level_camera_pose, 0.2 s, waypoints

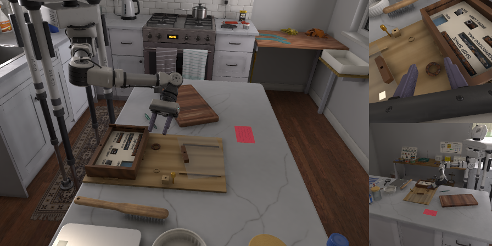R -86 580 849, -25 58 -78, -95 1 32, 49. Base. Camera 1570, 2 54 84, 100 -3 0
R478645462475558422405501532049 B500500500

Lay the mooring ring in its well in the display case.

R478648461475558422405501532045
